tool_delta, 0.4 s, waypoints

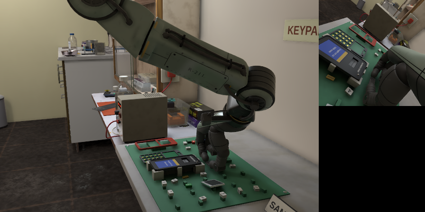R 125 342 706, -2 100 7, -30 -7 95, 8, tips 22 37 129, 24 75 131, 8 52 90, -13 48 79. Base. Camera 342, 0 26 97, 100 1 0

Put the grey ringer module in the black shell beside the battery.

R500500497500500500492t500502498i500495497m500500494r500500496 B500500500
